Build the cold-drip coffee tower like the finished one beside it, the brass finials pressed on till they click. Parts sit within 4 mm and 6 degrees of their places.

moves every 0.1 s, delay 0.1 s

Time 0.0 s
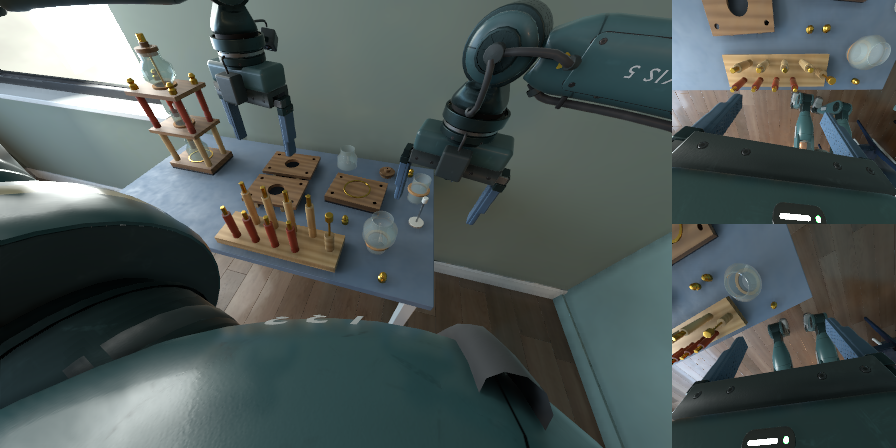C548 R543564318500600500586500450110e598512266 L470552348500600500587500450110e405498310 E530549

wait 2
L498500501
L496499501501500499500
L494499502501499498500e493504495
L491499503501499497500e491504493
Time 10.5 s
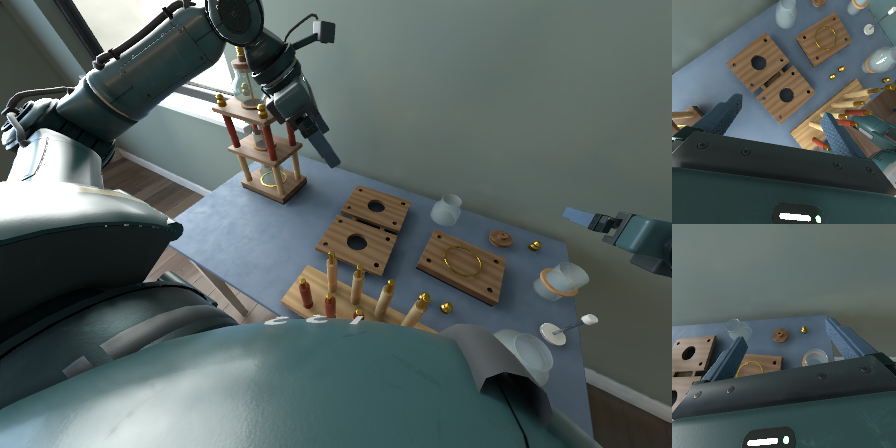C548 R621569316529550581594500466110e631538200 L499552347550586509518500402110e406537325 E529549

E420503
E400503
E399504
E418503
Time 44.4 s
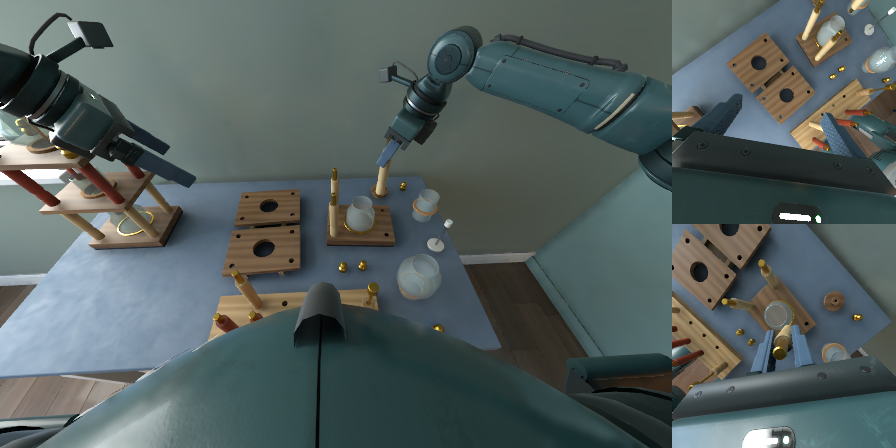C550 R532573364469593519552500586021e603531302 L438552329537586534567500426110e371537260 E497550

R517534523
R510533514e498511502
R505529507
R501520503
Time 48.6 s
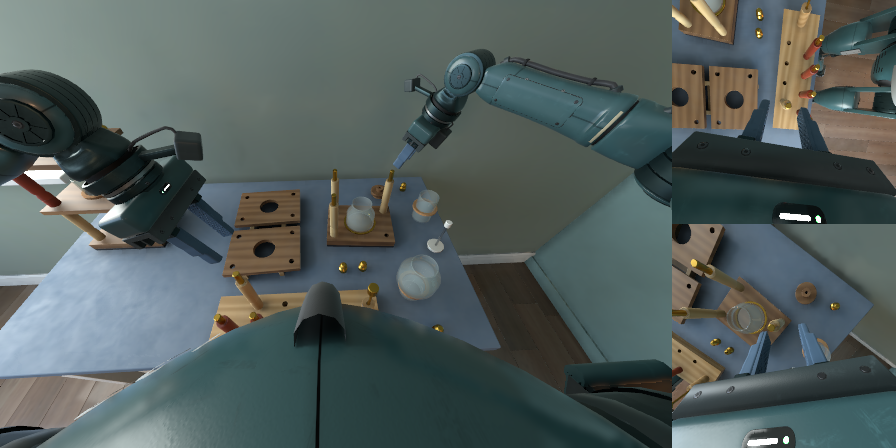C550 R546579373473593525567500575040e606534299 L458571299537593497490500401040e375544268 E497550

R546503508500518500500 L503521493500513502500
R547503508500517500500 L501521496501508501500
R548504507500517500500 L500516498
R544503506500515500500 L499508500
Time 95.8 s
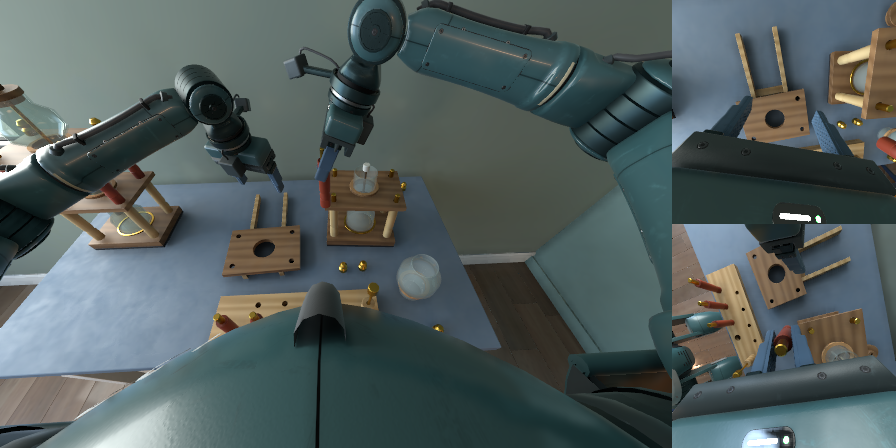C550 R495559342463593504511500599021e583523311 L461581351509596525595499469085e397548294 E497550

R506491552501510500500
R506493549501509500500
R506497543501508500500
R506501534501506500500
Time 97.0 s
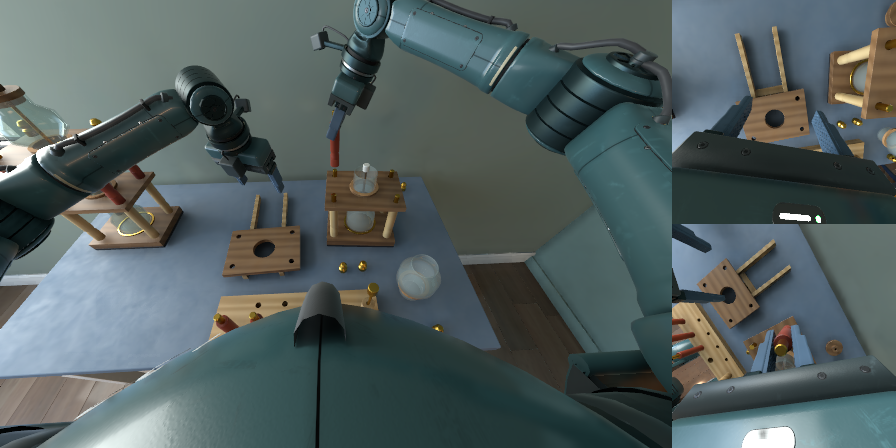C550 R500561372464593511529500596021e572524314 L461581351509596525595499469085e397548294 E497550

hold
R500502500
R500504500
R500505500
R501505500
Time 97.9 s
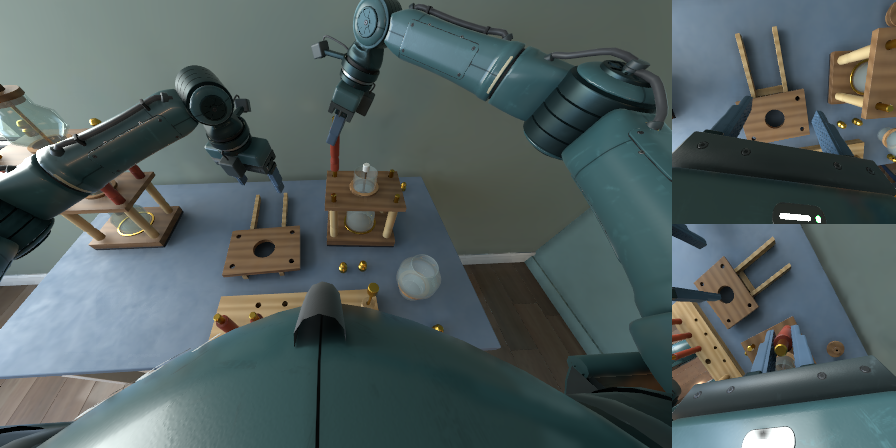C550 R500565372464593511529500596021e573526314 L461581351509596525595499469085e397548294 E497550

R500505500
R500506500
R500506500
R500505500
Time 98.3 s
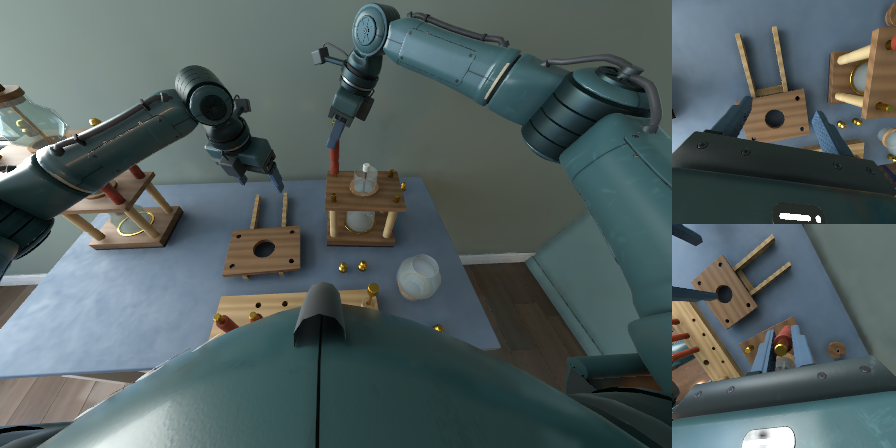C550 R500567372465593511529500596021e573527314 L461581351509596525595499469085e397548294 E497550

R500505500
R500506500
R500505500
hold
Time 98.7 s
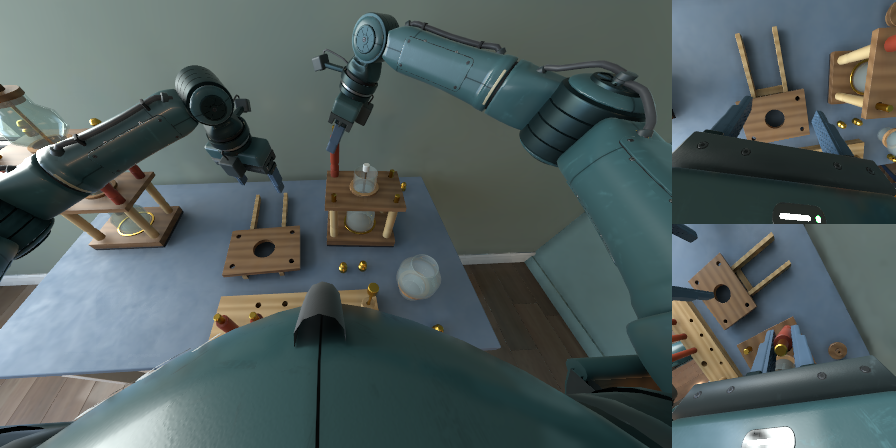C550 R500570372464593511529500596021e573529314 L461581351509596525595499469085e397548294 E497550

hold
R500501500500500500519
hold
R500500500
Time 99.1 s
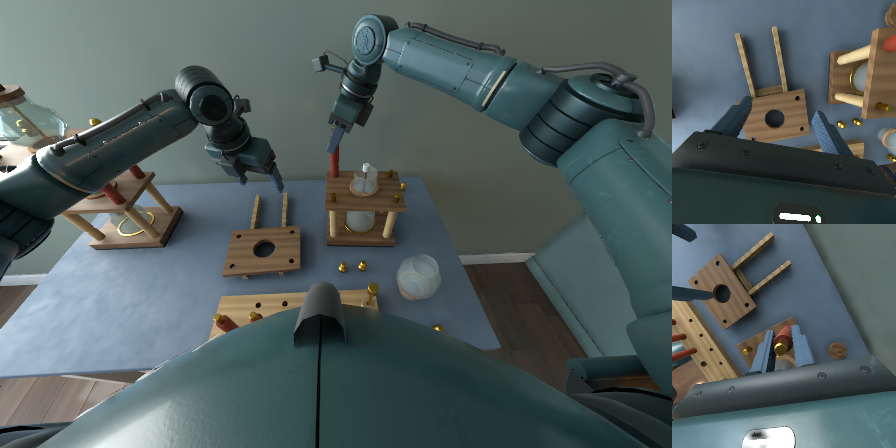C550 R500570372464593511529500596031e573529314 L461581351509596525595499469085e397548294 E497550

R501497500
R500488500
R500478500
R499465500
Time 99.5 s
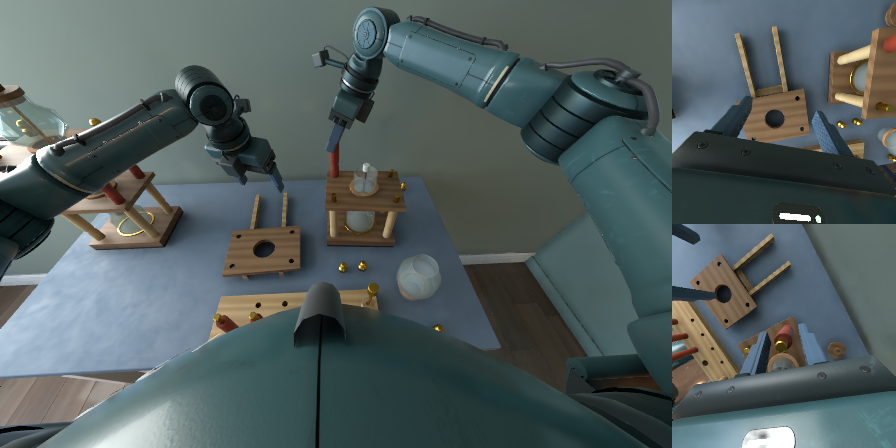C550 R500566372464593511529500596040e573528314 L461581351509596525595499469085e397548294 E497550

R500457499
R498468493e498481497
R496485485
R493498473500499500500
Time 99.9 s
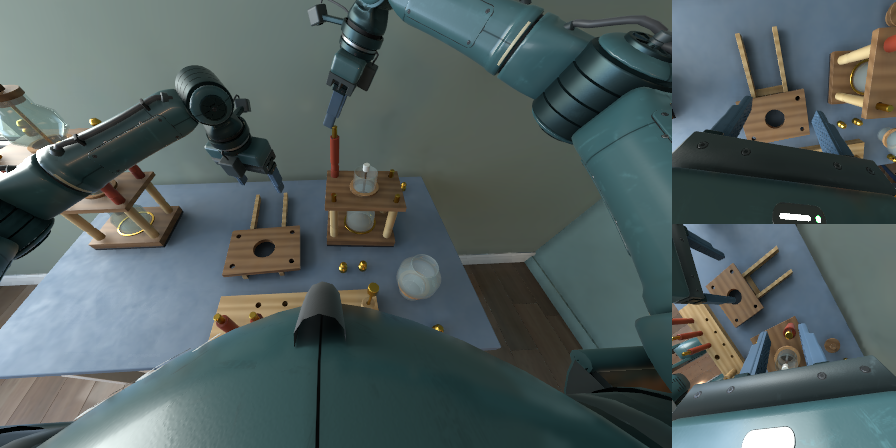C550 R499552369464593511529500596040e572519313 L461581351509596525595499469085e397548294 E497550

R490502462500498500500
R488506454500497500500
R487509449500496500500e514501497
R487512448499495500500e511500497
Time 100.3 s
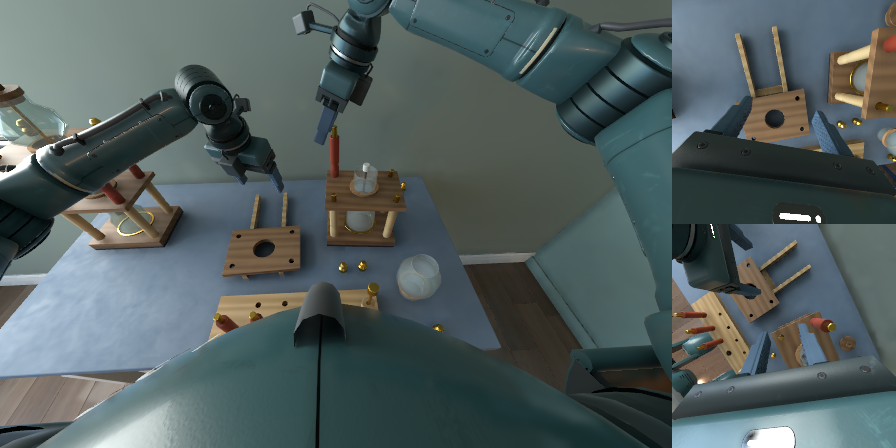C550 R493554349464593510525499597040e579520312 L461581351509596525595499469085e397548294 E497550

R488513448499495500500
R488515449499495500500
R488516449500495500500
R488517449500494500500
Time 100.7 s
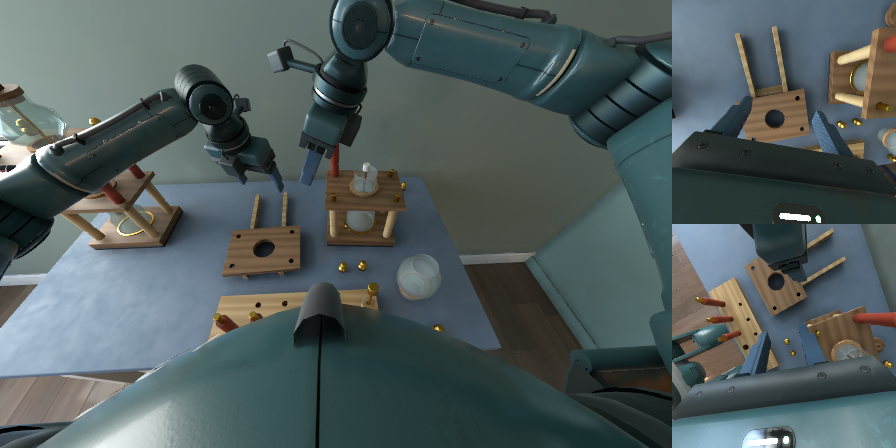C550 R488559330463593507518500598040e581521311 L461581351509596525595499469085e397548294 E497550

R489519449499494500500e494502502
R489521450499495500500e491502503
R490522451500495500500e488504504
R490525452500495500500e483507505
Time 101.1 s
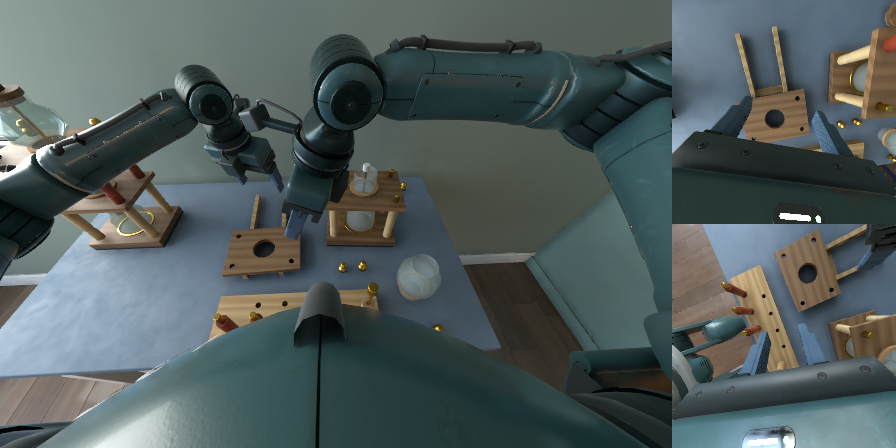C550 R483567308463593504511500599040e579522312 L461581351509596525595499469085e397548294 E497550

R491527454499495500500e480508505
R491531458499496500500
R493533465500497500500
R495531476500498500500
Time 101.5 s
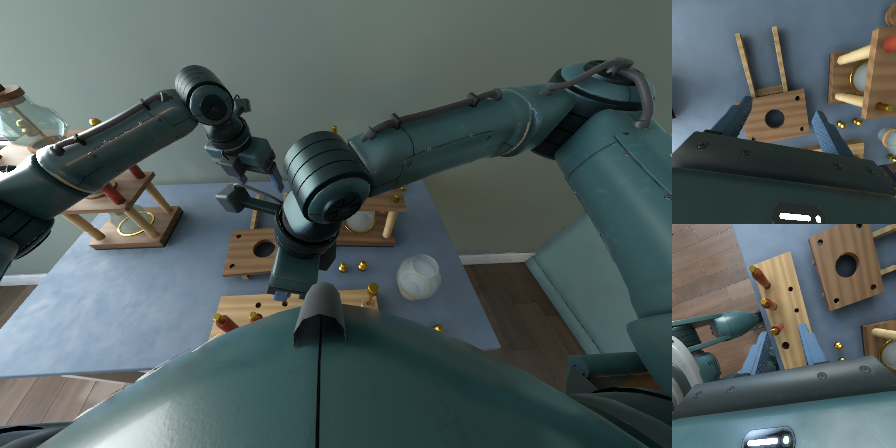C550 R478582287463593501504500600040e568528315 L461581351509596525595499469085e397548294 E497550

R498525488
R499516496
R500509499
hold
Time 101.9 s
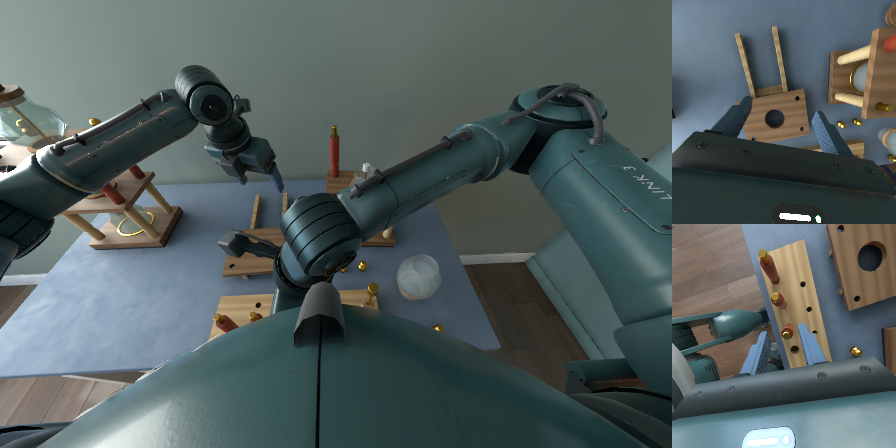C550 R477590283463593501503500600040e565532316 L461581351509596525595499469085e397548294 E497550

hold
R500500501
hold
hold
hold
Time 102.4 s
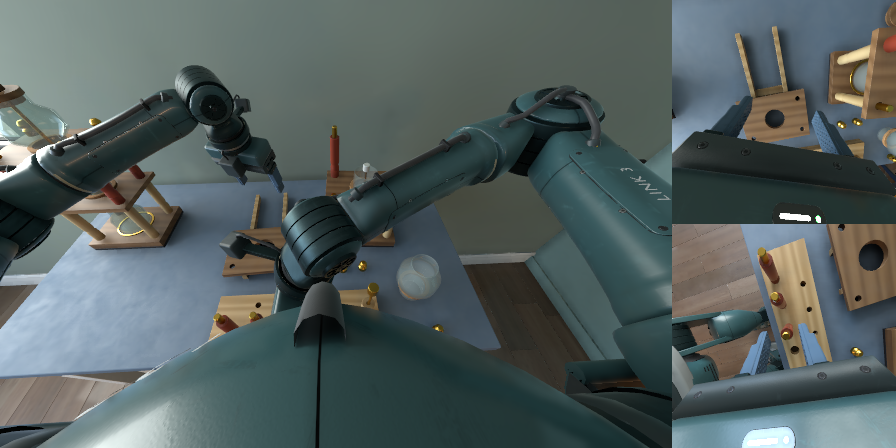C550 R477590283463593501503500600040e565533316 L461581351509596525595499469085e397548294 E497550

R500515500
R500531500
R500538500
R500535500
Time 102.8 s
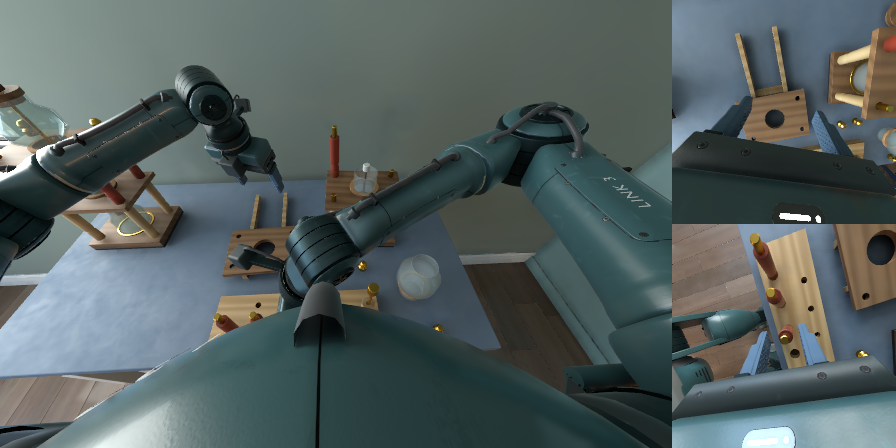C550 R477601284463593501503500600040e565540315 L461581351509596525595499469085e397548294 E497550

R500523500e499513499
R500511500e499503500
hold
hold
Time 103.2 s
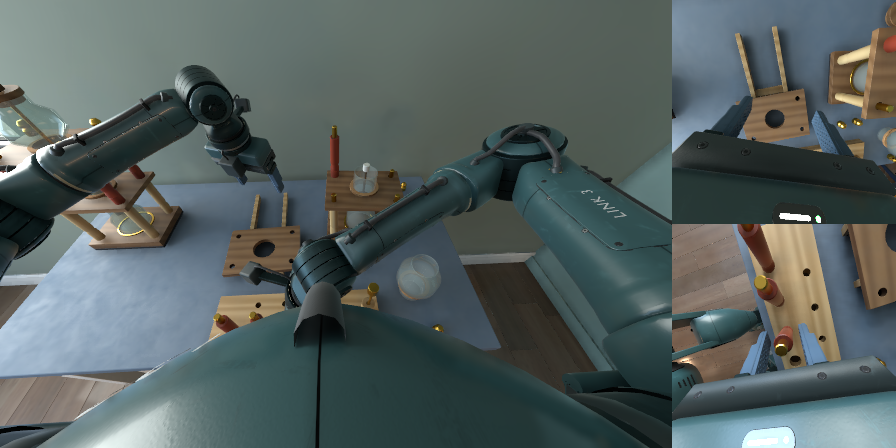C550 R477608284463593501503500600040e564543315 L461581351509596525595499469085e397548294 E497550

hold
R500500500500500500477
hold
hold
hold
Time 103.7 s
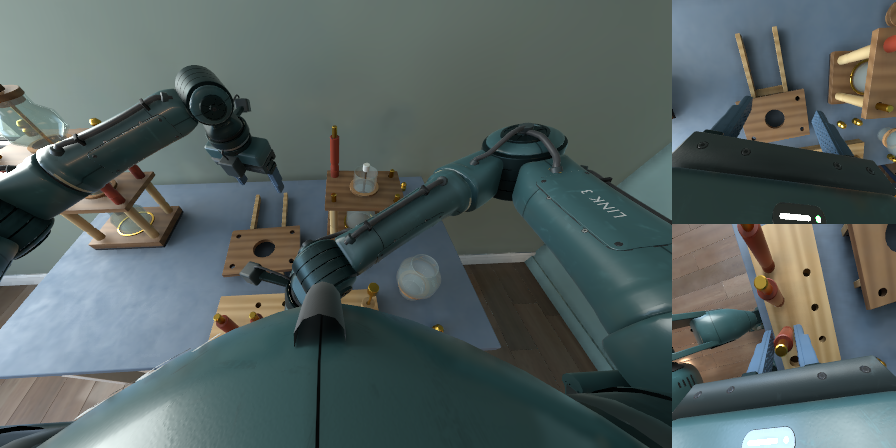C550 R477608284463593501503500600021e564543315 L461581351509596525595499469085e397548294 E497550

hold
hold
R500494500
R500484500
R500472500
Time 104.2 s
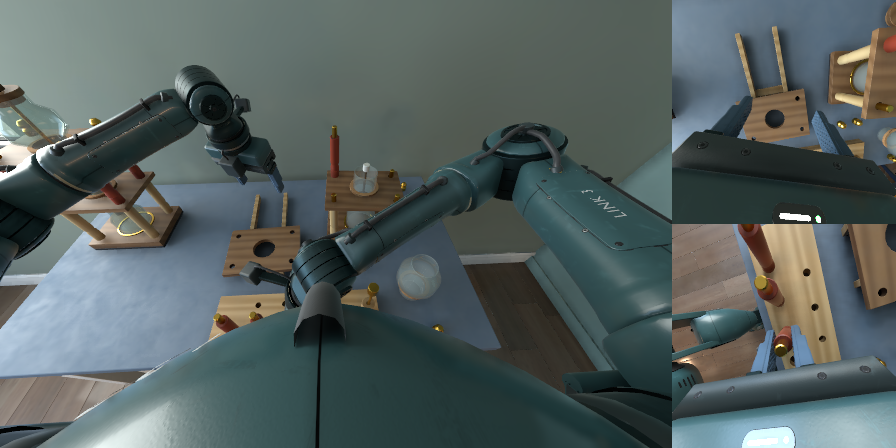C550 R477606284463593501503500600021e565541315 L461581351509596525595499469085e397548294 E497550

R500462500
R501460504
R503466510
R505471520499502500500
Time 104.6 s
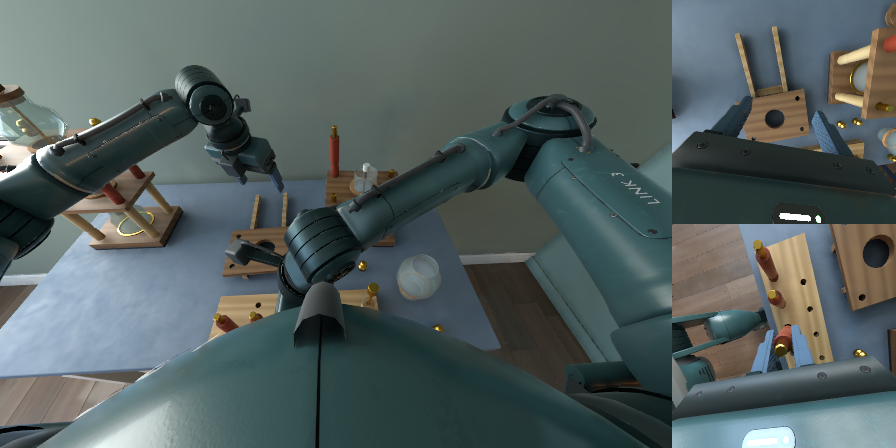C550 R478590285463593501503500600021e567532315 L461581351509596525595499469085e397548294 E497550

R508471532500505500500
R511470541500509500500
R513473545500512500500
R515476547500513500500e524488493
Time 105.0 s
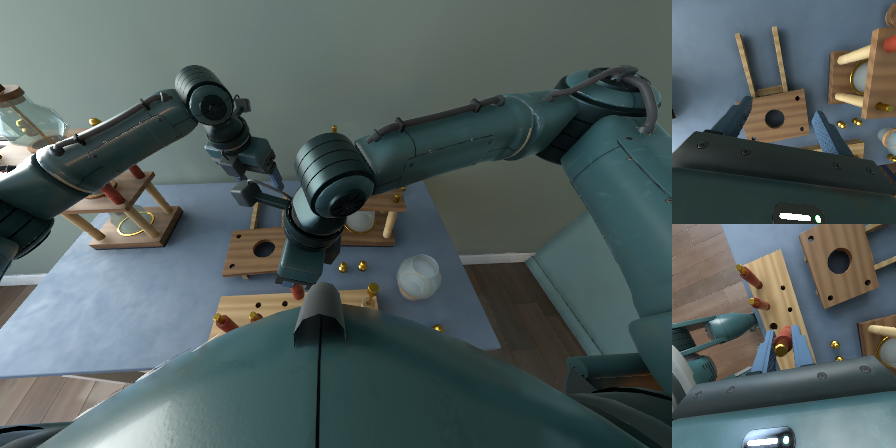C550 R481579297463593503510501599021e575527314 L461581351509596525595499469085e397548294 E497550

R515477548501513500500e520488493
R515478548501513500500e514491494
R515479548500514500500e512493495
R516479549500514500500e510491495
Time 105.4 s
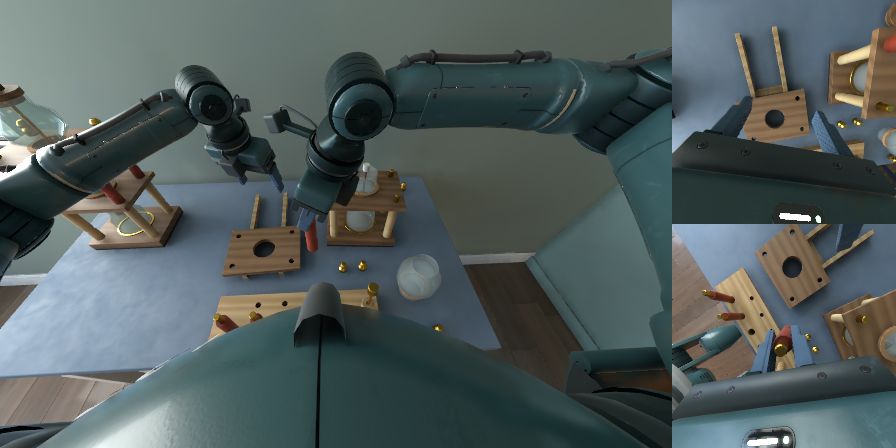C550 R489567320464593512532500595021e585522310 L461581351509596525595499469085e397548294 E497550

R515479548501512500500
R514481546501511500500
R512484541500509500500
R509491531500506500500
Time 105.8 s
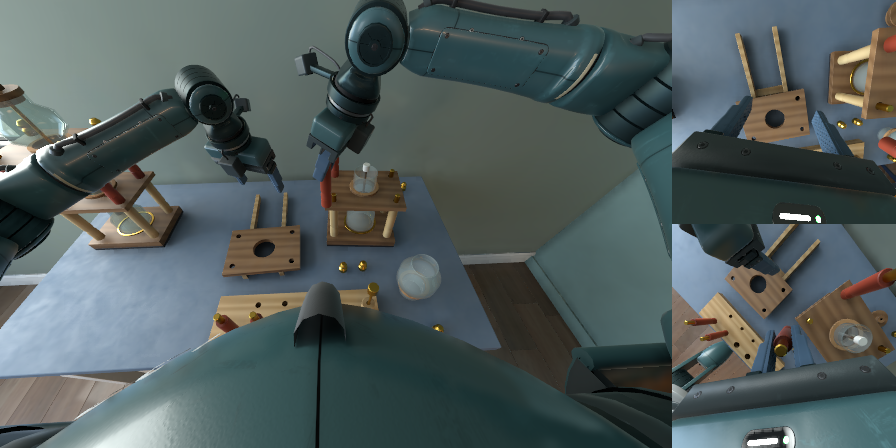C550 R496559341467593517548501587021e586519309 L461581351509596525595499469085e397548294 E497550

R506498520501504500500
R503504511
R501508504
R500509501
